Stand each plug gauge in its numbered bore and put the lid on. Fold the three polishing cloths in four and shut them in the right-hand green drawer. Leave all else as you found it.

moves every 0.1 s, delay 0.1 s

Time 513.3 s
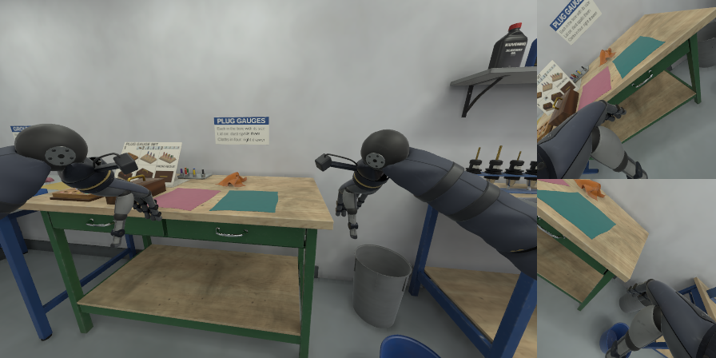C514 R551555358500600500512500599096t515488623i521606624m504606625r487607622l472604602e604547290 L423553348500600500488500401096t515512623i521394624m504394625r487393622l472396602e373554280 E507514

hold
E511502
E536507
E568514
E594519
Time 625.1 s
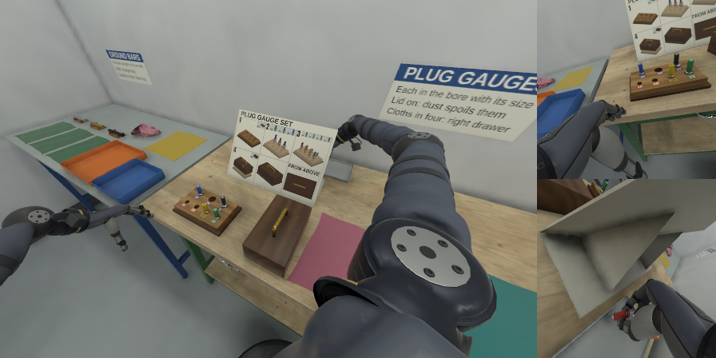C541 R559623420501599517400500505001t515535624i516560625m507544567r490540560l479540554e586557338 L394627332533594497482503402096t515512623i521394624m504394625r487393622l472396602e384580232 E459541

R501489499m500500497l500501498e502494499 Le500500500
R502485498
R506484495m500501498r499501499l500501498
R513488490
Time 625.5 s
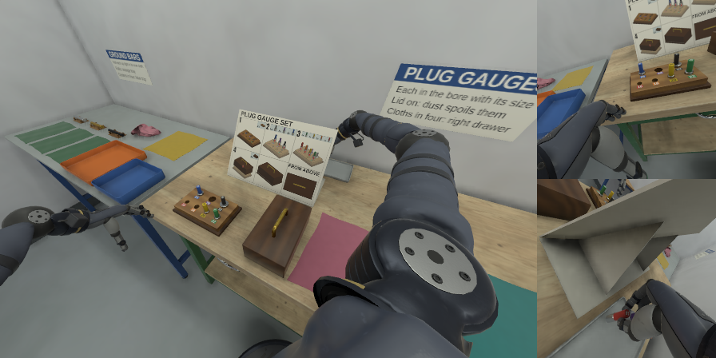C541 R560618420501599517400500505001t515536624i516560625m507544564r490541557l478541552e587556337 L394627332533594497482503402096t515512623i521394624m504394625r487393622l472396602e384580232 E459541

R519491485
R524493481r500501499
R524493479
R521493479500502500500
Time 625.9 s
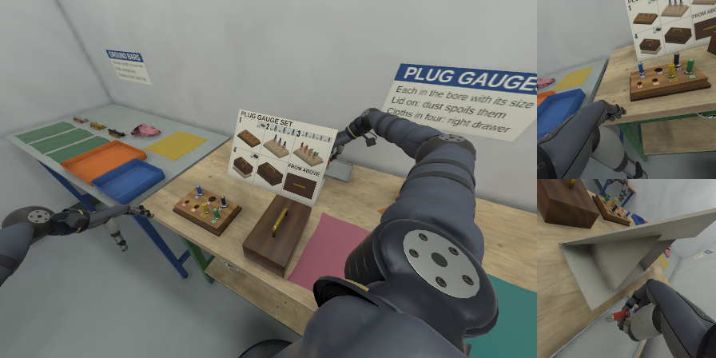C541 R568614413501599517400500505001t515536624i516560625m507545563r490542556l478542551e595555331 L394627332533594497482503402096t515512623i521394624m504394625r487393622l472396602e384580232 E459541

R516493481500506500500
R512493484500511500500
R509494485499515500500
R508494485499517500500e518507473
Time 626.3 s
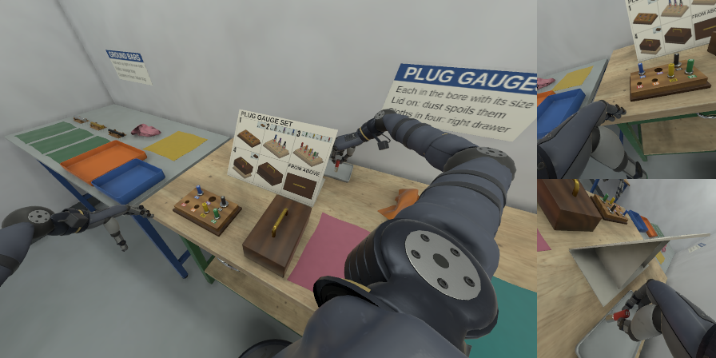C541 R575612405503598517401500517001t515536624i516560625m507545563r490542556l478542551e604556320 L394627332533594497482503402096t515512623i521394624m504394625r487393622l472396602e384580232 E459541

R507494485500517500500
R506493485500517501500
R506493484500517501500
R506493484500517500500
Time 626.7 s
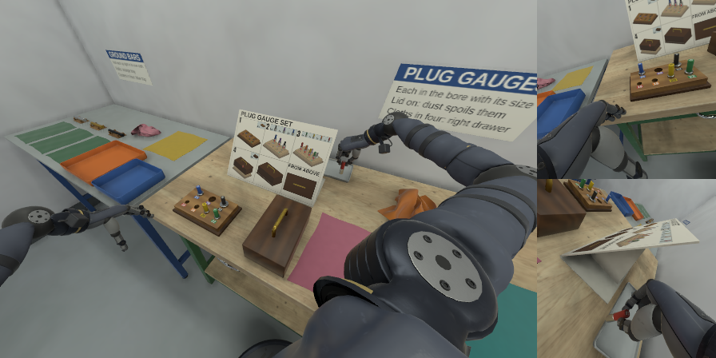C541 R578609399507599515409500541001t515536624i516560625m507545563r490542556l478542551e612559309 L394627332533594497482503402096t515512623i521394624m504394625r487393622l472396602e384580232 E459541

R507493484500517500500
R507493484500517500500
R506493484500517500500
R504493485500517500500
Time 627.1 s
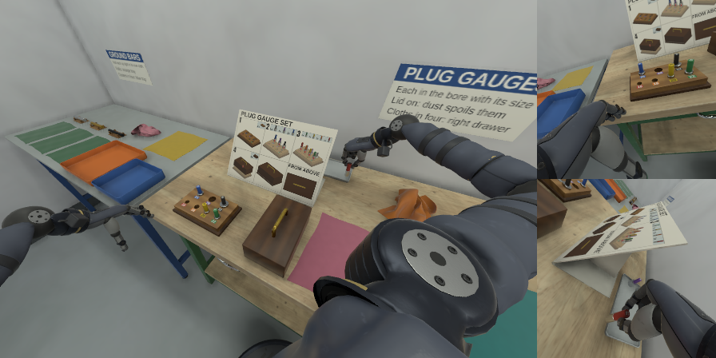C541 R581606392511599513422500563001t515536624i516560625m507545563r490542556l478542551e617558298 L394627332533594497482503402096t515512623i521394624m504394625r487393622l472396602e384580232 E459541

R503493486500517500500
R502493486500517500500
R501493486500517500500
R500493486500517500500e503494486
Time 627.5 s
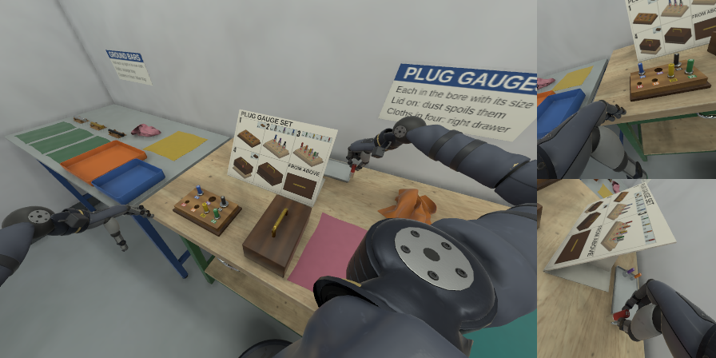C541 R583604386514599510441500580001t515536624i516560625m507545563r490542556l478542551e619554289 L394627332533594497482503402096t515512623i521394624m504394625r487393622l472396602e384580232 E459541

R496492484500516500500
R492490480500515500500
R483487476499514500500
R473484474499512500500
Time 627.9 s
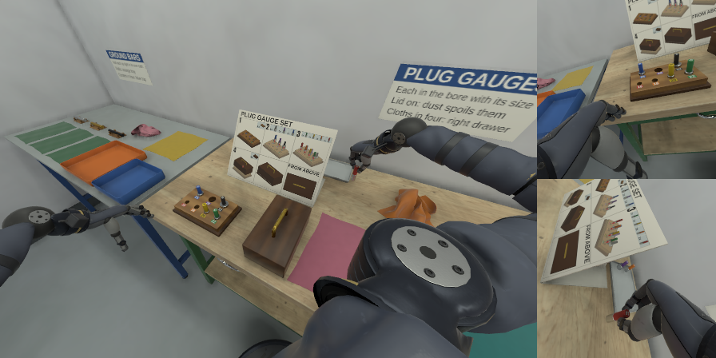C541 R580600378516598507461500592001t515536624i516560625m507545563r490542556l478542551e620551283 L394627332533594497482503402096t515512623i521394624m504394625r487393622l472396602e384581232 E459541

R465484475500511500500e499498503
R462485477500510500500e498502511
R459486479500510501500
R458487481499510501500
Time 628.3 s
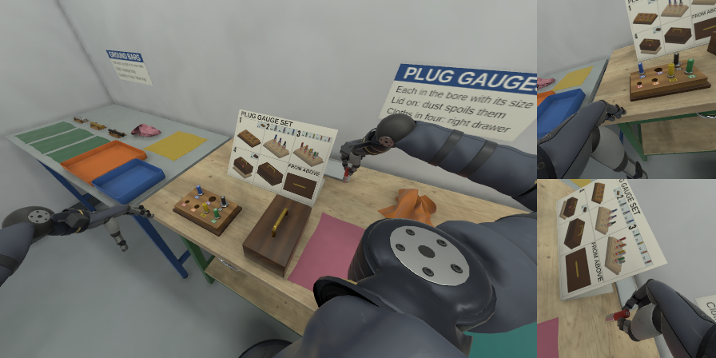C541 R566593368517598505476499597001t515536624i516560625m507545563r490542556l478542551e620550283 L394627332533594497482503402096t515512623i521394624m504394625r487393622l472396602e384580232 E459541

R457488485499509500500
R454490491499507500500
R453494498499505500500
R453497504500503500500
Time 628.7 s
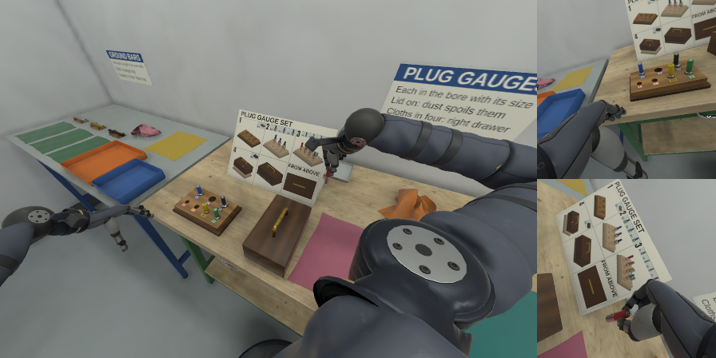C541 R547588362517599502488500599001t515536624i516560625m507545563r490542556l478542551e616549299 L394627332533594497482503402096t515512623i521394624m504394625r487393622l472396602e384580233 E459541

R453499509500502500500
R453500512
R454501512499501500500
R454501512500502500500
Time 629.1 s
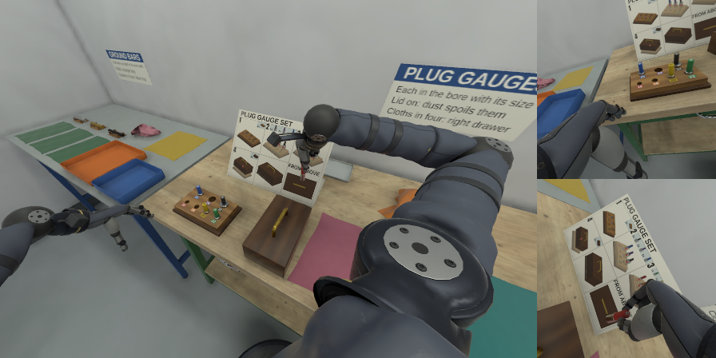C541 R527588366517599502490500600001t515536624i516560625m507545563r490542556l478542551e602552323 L394627332533594497482503402096t515512623i521394624m504394625r487393622l472396602e384580232 E459541

R454501510
R453501508e453507534
R453502505500497500500
R453503503500492500500
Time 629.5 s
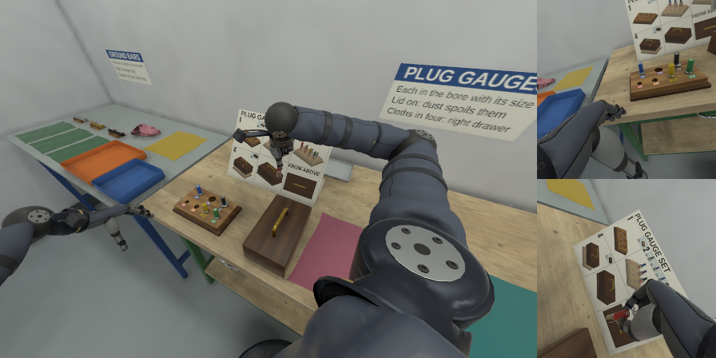C542 R507588370517599501492500600001t515536624i516560625m507545563r490542556l478542551e583556340 L394627332533594497482503402096t515512623i521394624m504394625r487393622l472396602e384580232 E459541

R453504500501488500500
R453504497501487500500
R453505495500487500500
R453505495500487501500
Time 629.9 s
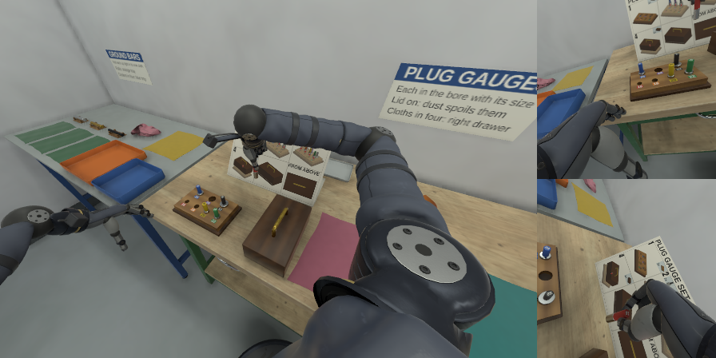C541 R487590370517598504475500597001t515536624i516560625m507545563r490542556l478542551e566559348 L394626332533594497482503402096t515512623i521394624m504394625r487393622l472396602e384580232 E459541

R453505496500488501500
R453505496500488501500e465501506
R453505495500487500500
R454504495501487501500
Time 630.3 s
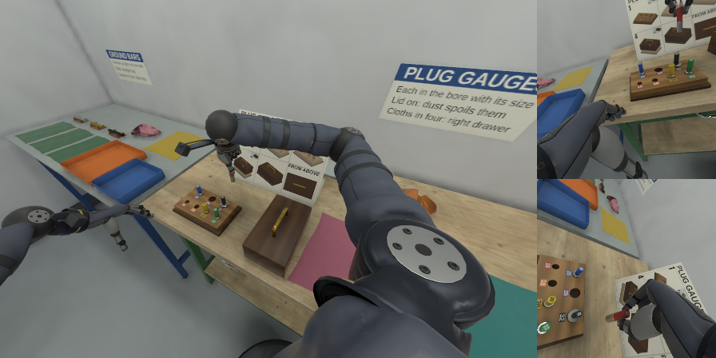C541 R466593369516599506458501591001t515536624i516560625m507545563r490542556l478542551e550561352 L394627332533594497482503402096t515512623i521394624m504394625r487393622l472396602e384581232 E459541

R454505495501488501500
R454505496500488501500
R453504496500487501500
R453504496500487501500
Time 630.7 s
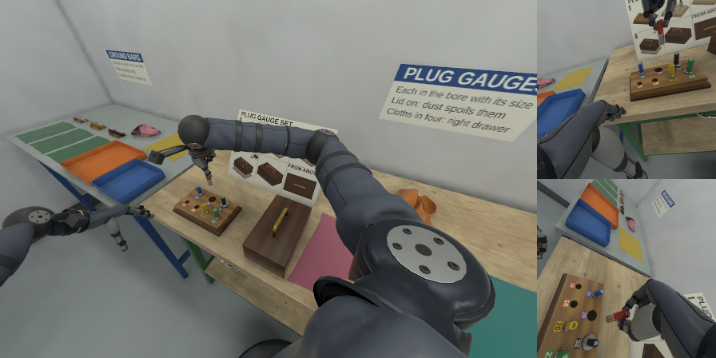C541 R446596367514599509442501581001t515536624i516560625m507545563r490542556l478542551e535562353 L394627332533594497482503402096t515512623i521394624m504394625r487393622l472396602e384581232 E459541

R457505496501488500500e467500495
R462507496501489500500e473499495
R473506497500492501500
R488503499
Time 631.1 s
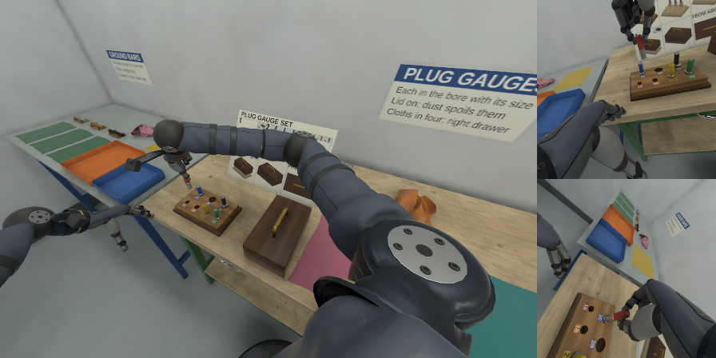C541 R428598366513598512429501570001t515536624i516560625m507545563r490542556l478542551e521563351 L394627332533594497482503402096t515512623i521394624m504394625r487393622l472396602e385580232 E459541

hold
hold
hold
hold
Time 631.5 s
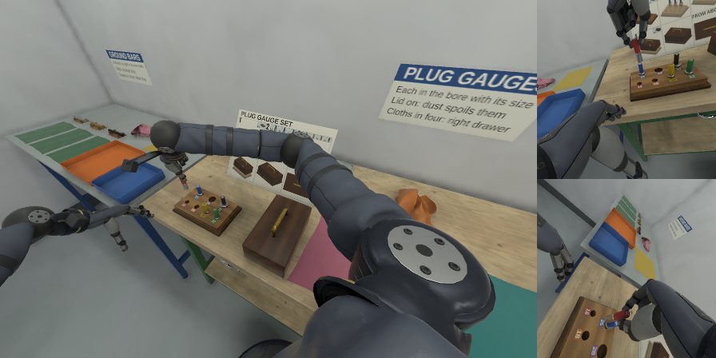C541 R427599366512599512428500569001t515536624i516560625m507545563r490542556l478542551e518563350 L394627332533594497482503402096t515512623i521394624m504394625r487393622l472396602e384580232 E459541

R494507499500499500500
R489515499
R490520499500499500500
R493521499
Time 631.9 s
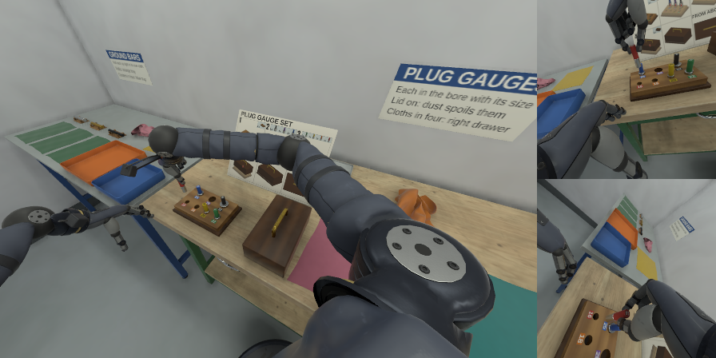C541 R424603365512599512427501569001t515536624i516560625m507545563r490542556l478542551e517564349 L394627332533594497482503402096t515512623i521394624m504394625r487393622l472396602e384580232 E459541

R496522499
R497520500
R497516500
R498510499
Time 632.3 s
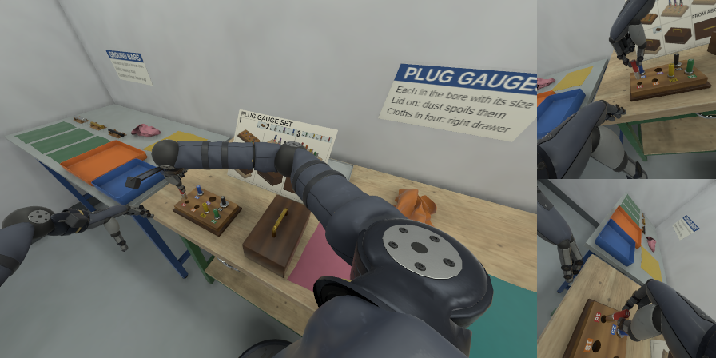C541 R422612365512599512427500568001t515536624i516560625m507545563r490542556l478542551e515569348 L394627332533594497482503402096t515512623i521394624m504394625r487393622l472396602e384580232 E459541

R499505499
hold
hold
R501500500501500501500
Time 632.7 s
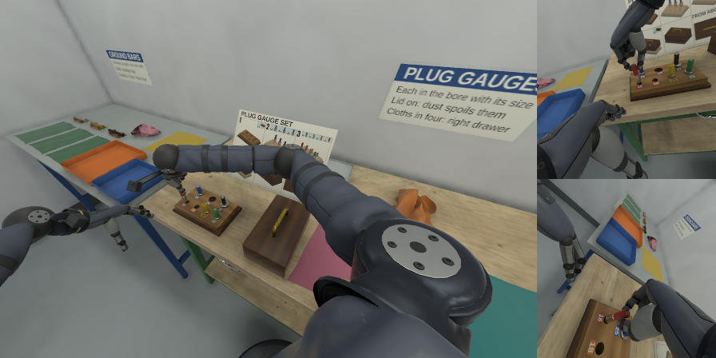C541 R422614365512599512427500568001t515536624i516560625m507545563r490542556l478542551e515571348 L394627332533594497482503402096t515512623i521394624m504394625r487393622l472396602e384580232 E459541

R502501500502500502500
R503503500502500503500
R503503499502500503500
R503502500502500503500
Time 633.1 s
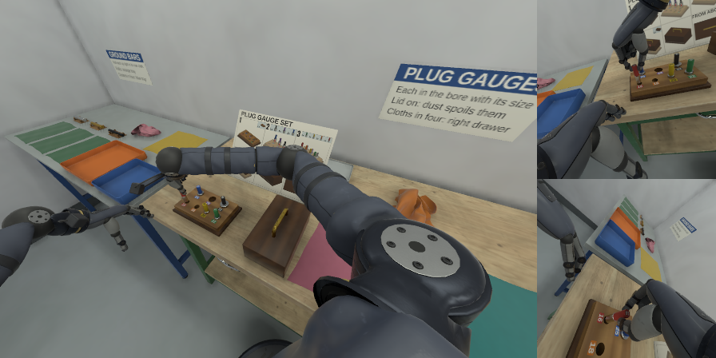C541 R422615365509599515427496568001t515536624i516560625m507545563r490542556l478542551e517571348 L394627332533594497482503402096t515512623i521394624m504394625r487393622l472396602e384580232 E459541

R502502499502500502500
R501501500
hold
hold
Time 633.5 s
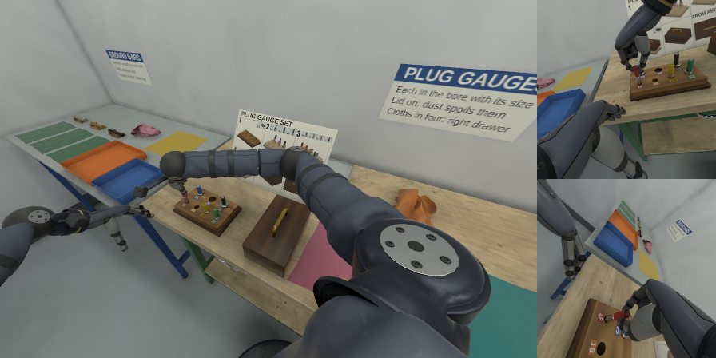C541 R423615365506598517427493568001t515536624i516560625m507545563r490542556l478542551e519573348 L394627332533594497482503402096t515512623i521394624m504394625r487393622l472396602e384580232 E459541

hold
R500501500
R500502500
R500503500
R500504500
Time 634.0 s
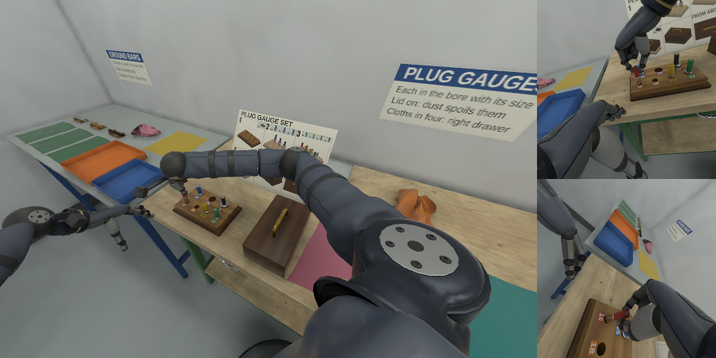C541 R423616365506598517427493568001t515536624i516560625m507545563r490542556l478542551e518573348 L394627332533594497482503402096t515512623i521394624m504394625r487393622l472396602e384580232 E459541

R500504500e501500500
R500504500e502497501
R500503500e502498501
R500503500e501501500
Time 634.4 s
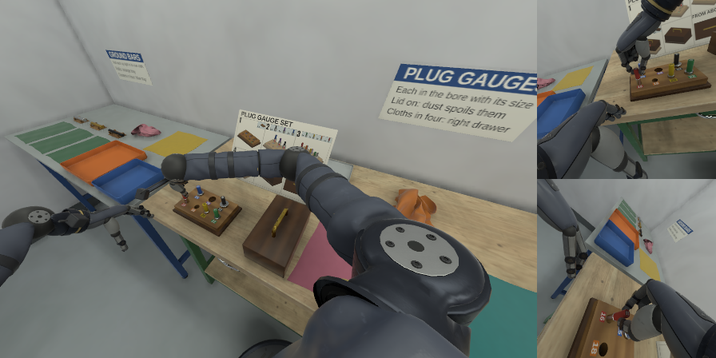C541 R423618365506598517427493568001t515536624i516560625m507545563r490542556l478542551e519573348 L394627332533594497482503402096t515512623i521394624m504394625r487393622l472396602e384580232 E459541

hold
hold
hold
R500501499
R500503499
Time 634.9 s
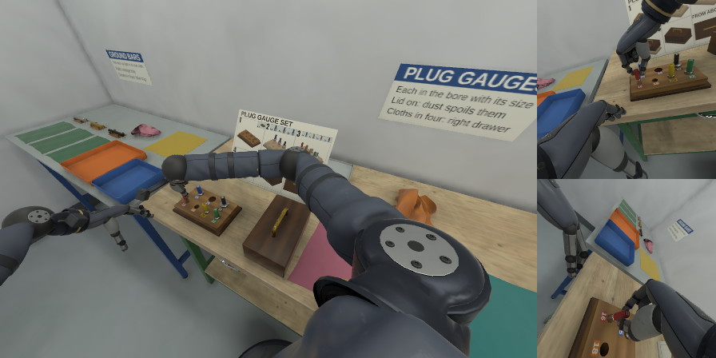C541 R423618365506598517427493568001t515536624i516560625m507545563r490542556l478542551e519573348 L394627332533594497482503402096t515512623i521394624m504394625r487393622l472396602e384580232 E459541

R501504500
R501504500
R501504500
R500504499
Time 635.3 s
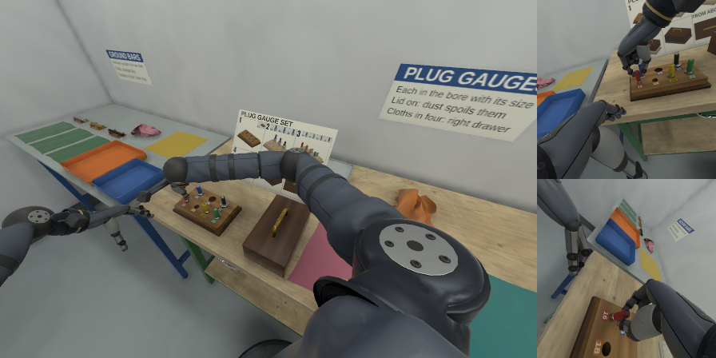C541 R423620365506598517427493568001t515536624i516560625m507545563r490542556l478542551e519574348 L394627332533594497482503402096t515512623i521394624m504394625r487393622l472396602e384580232 E459541

R500504499
R500504499
Rt501513496i502485495r500501500
hold
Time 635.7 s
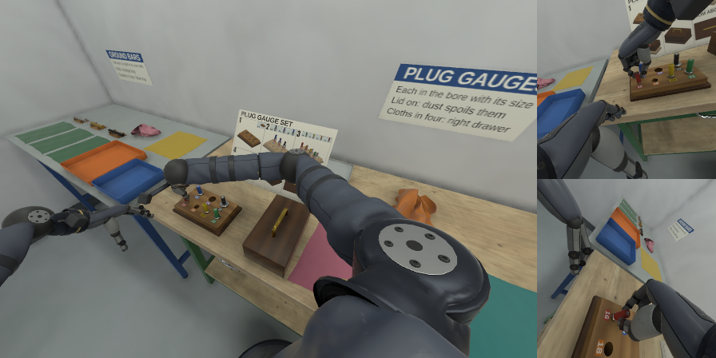C541 R423621365506598517427493568001t515536624i516560625m507545563r490542556l478542551e519574348 L394627332533594497482503402096t515512623i521394624m504394625r487393622l472396602e384580232 E459541

hold
Rt501510497i502488496
Rt501508498i502490497
Rt501504499i501495499
Rt500501500i500499500
Rt500499500i500501500
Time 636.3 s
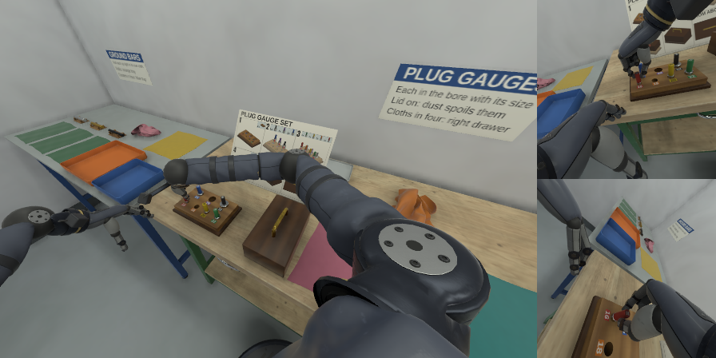C541 R423621365506598517427493568002t515535624i516560626m507545563r490543556l478542551e519574348 L394627332533594497482503402096t515512623i521394624m504394625r487393622l472396602e384580233 E459541

R500501500t500497500i499502500
Rt500497500i499503500
hold
Rt500498500m500500502r500499501l500499501
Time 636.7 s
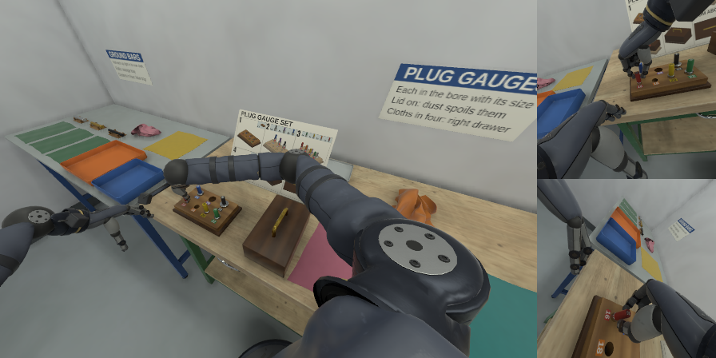C541 R423622365506598517427493568007t514532624i515563626m507545563r490543556l478542551e519575348 L394627332533594497482503402096t515512623i521394624m504394625r487393622l472396602e384580232 E459541

Rm500499505r500500503
Rm500499504r500499504l501498505
Rt501499500i500499499m499499507r500497505l500499504
Rt501495500i500503499r500498506l501499506
Rm499500505
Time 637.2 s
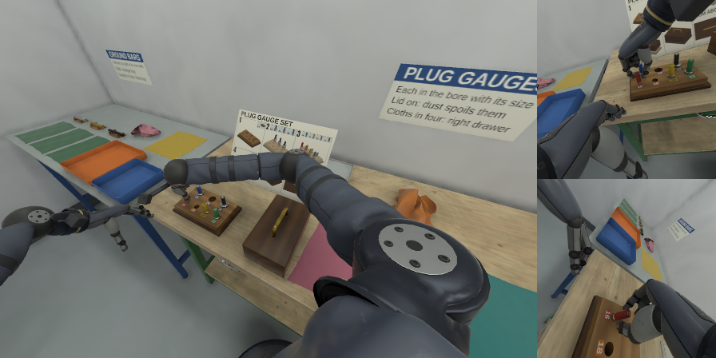C541 R423622365506598517427493568008t514531624i515564626m507543568r490541560l478540554e519575348 L394627332533594497482503402096t515512623i521394624m504394625r487393622l472396602e384580232 E459541

Rr500501503l501499504
Rm500500502r500500502l500500502
Rl500500501
hold
hold
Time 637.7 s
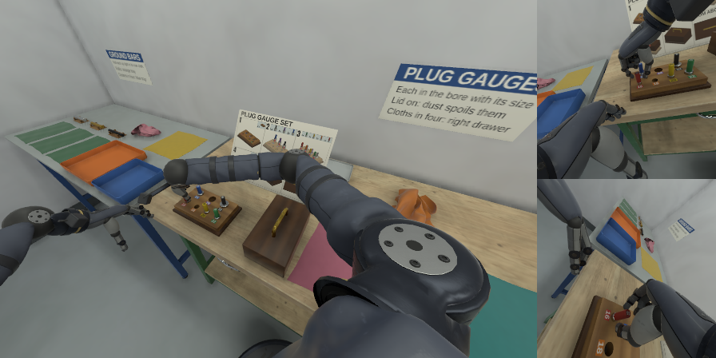C541 R423622365506598517427493568014t515526624i515567625m506543574r490540566l479539559e519575348 L394627332533594497482503402096t515512623i521394624m504394625r487393622l472396602e384580232 E459541

R501496500
R500491499
R500483500
R501478500
R507476501499502502500
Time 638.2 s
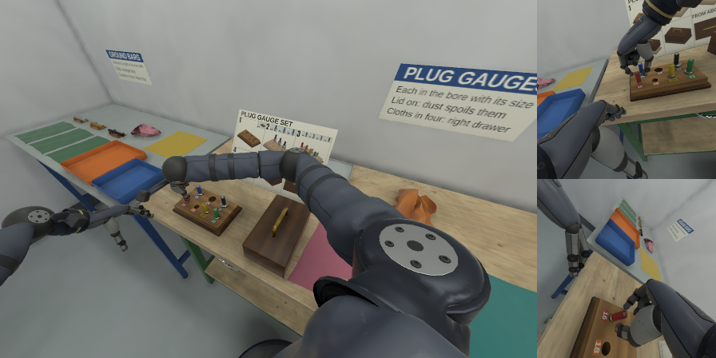C541 R423618365506598517427493568014t515526624i515567625m506543574r490540566l479539559e519573348 L394627332533594497482503402096t515512623i521394624m504394625r487393622l472396602e384580232 E459541

R515478501498504504500
R528482503497508506500
R538486504496511508500
R544489504495512510500e547498505
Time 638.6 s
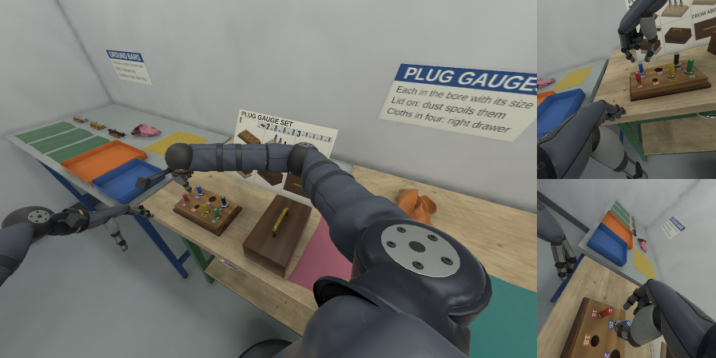C541 R429609366502599514432491573014t515526624i515567625m506543574r490540566l479539559e526571350 L394627332533594497482503402096t515512623i521394624m504394625r487393622l472396602e385580232 E459541

R546489504495512510500
R546488505494512510500
R546489504494513510500
R547489504494513510500
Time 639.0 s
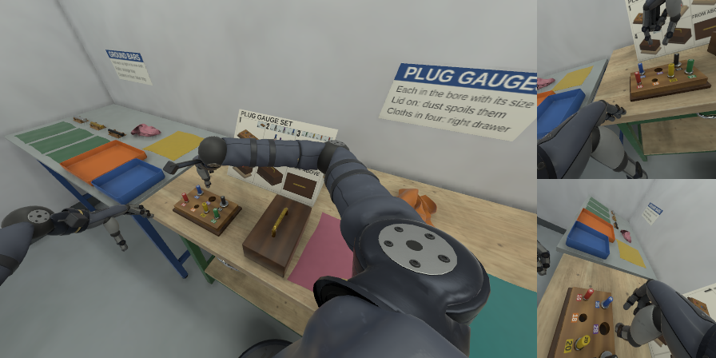C541 R447603367489599508448487584014t515526624i515567625m506543574r490540566l479539559e546570351 L394627332533594497482503402096t515512623i521394624m504394625r487393622l472396602e384580232 E459541

R547489504494513510500
R546489504495513510500
R546489504495513510500
R546489504494512510500
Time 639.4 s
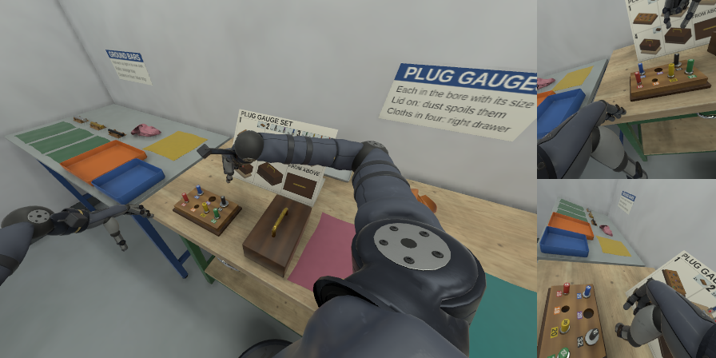C541 R467599369474597504467488594014t515526624i515567625m506543574r490540566l479539559e568568347 L394627332533594497482503402096t515512623i521394624m504394625r487393622l472396602e384580232 E459541

R546489504494512510500
R546489504495513510500
R546489503495513510500
R546489502495512510500
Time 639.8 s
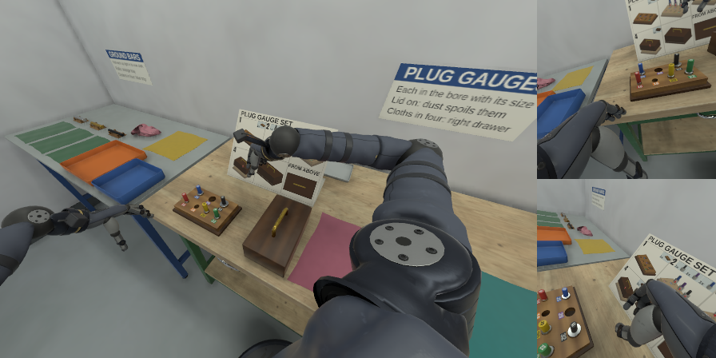C541 R486594370460592503487492599014t515526624i515567625m506543574r490540566l479539559e589560336 L394627332533594497482503402096t515512623i521394624m504394625r487393622l472396602e384580232 E459541

R546491500494512510500
R547492498495510508500e535473454
R547494495497507505500
R547495492499504503500
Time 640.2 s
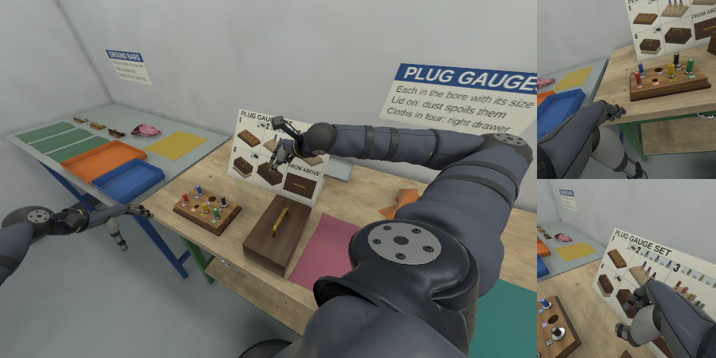C541 R506590371448586504505499600014t515526624i515567625m506543574r490540566l479539559e606548318 L394627332533594497482503402096t515512623i521394624m504394625r487393622l472396602e384580232 E459541

R547497490499503501500
R547498488
R546499487500501500500
R547500488500501500500e508482446
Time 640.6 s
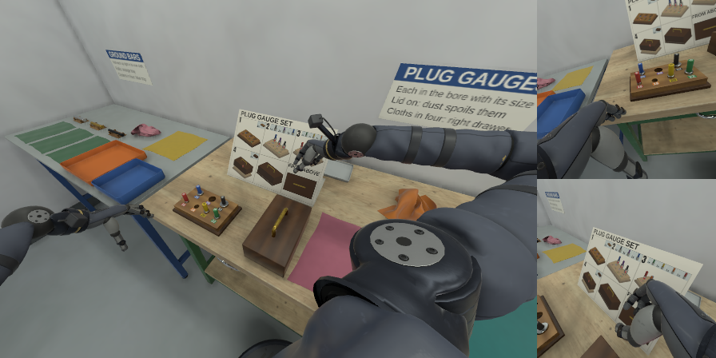C541 R526588367446584505510500599014t515526624i515567625m506543574r490540566l479539559e616537295 L394627332533594497482503402096t515512623i521394624m504394625r487393622l472396602e384580232 E459541

R547500489500502500500
R547502494
R547506500500501499500
R546509507e501502479
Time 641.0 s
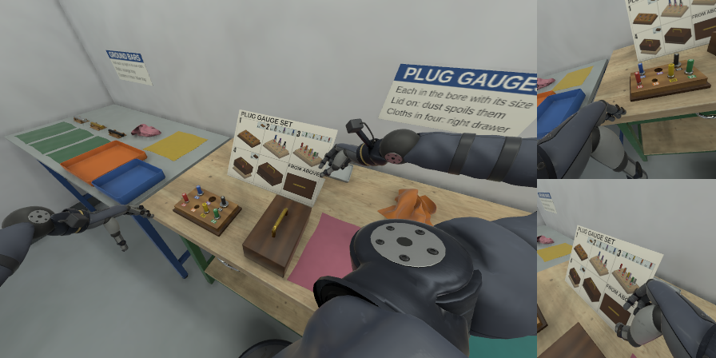C541 R546589362446584507513500599014t515526624i515567625m506543574r490540566l479539559e617530273 L394627332533594497482503402096t515512623i521394624m504394625r487393622l472396602e384581233 E459541

R545511514e505517489
R543513519e507525498
R541515522e507528505
R540515523
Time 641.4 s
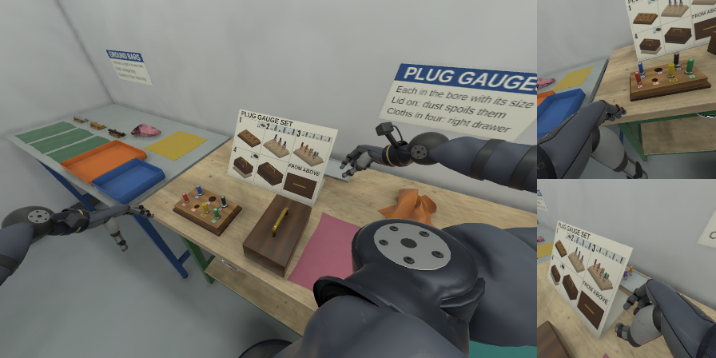C541 R565593367446584507513500599014t515526624i515567625m506543574r490540566l479539559e619535268 L394627332533594497482503402096t515512623i521394624m504394625r487393622l472396602e384580232 E459541

R538515524
R533515528
R527516532500501499500
R520515535500503499500
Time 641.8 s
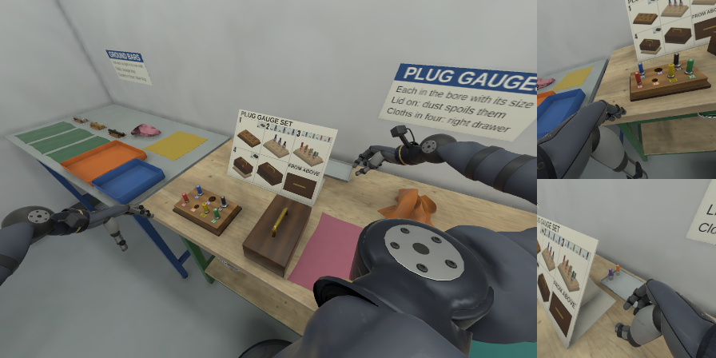C541 R581599378446584507513500599014t515526624i515567625m506543574r490540566l479539559e621547273 L394627332533594497482503402096t515512623i521394624m504394625r487393622l472396602e384580232 E459541

R514514537500504500500
R508513538500505500500
R504512538500505499500
R502512539501504499500
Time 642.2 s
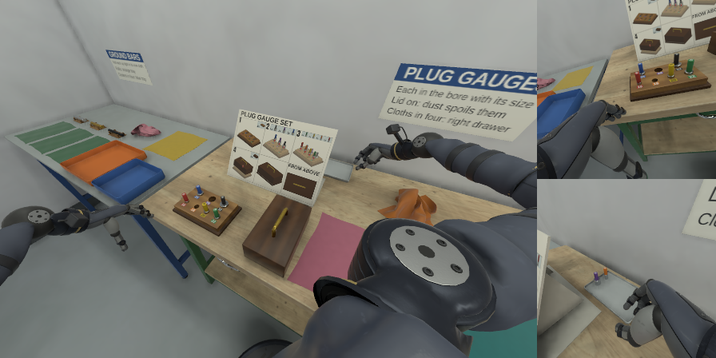C541 R588606394446584509517501599014t515526624i515567625m506543574r490540566l479539559e620551287 L394627332533594497482503402096t515512623i521394624m504394625r487393622l472396602e384580232 E459541

R501513539501504499500
R499512539500504500500
R496511537500504500500
R492508533
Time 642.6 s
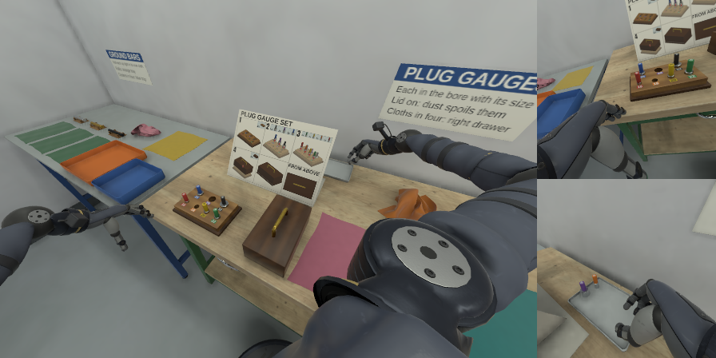C541 R588611411447584512522500597014t515526624i515567625m506543574r490540566l479539559e615554303 L394627332533594497482503402096t515512623i521394624m504394625r487393622l472396602e384580232 E459541

R487506528
R483504524
R480502522501499499500
R478502520
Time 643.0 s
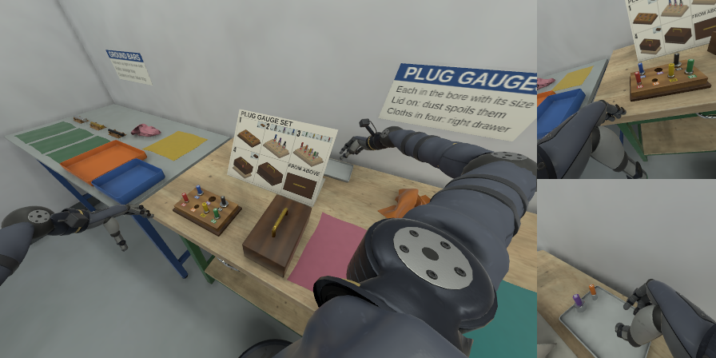C541 R583614423447584513524500597014t515526624i515567625m506543574r490540566l479539559e608555316 L394627332533594497482503402096t515512623i521394624m504394625r487393622l472396602e384580232 E459541

R477502519500498500500
R477502519
R477501519500498500500
R477501520
